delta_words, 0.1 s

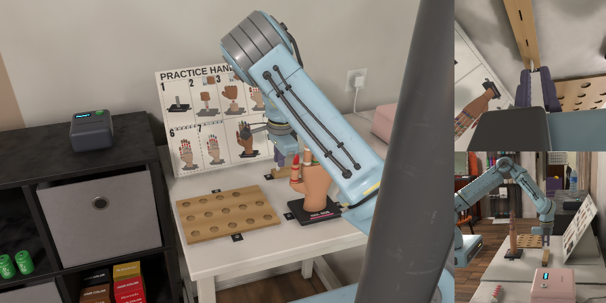R 123 552 879, 0 100 1, 29 1 -96, 14. Base. Camera 608, -2 51 86, 100 3 0

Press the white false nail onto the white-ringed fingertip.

R right 1 down 10 near 1 tipaway 0 B500500500
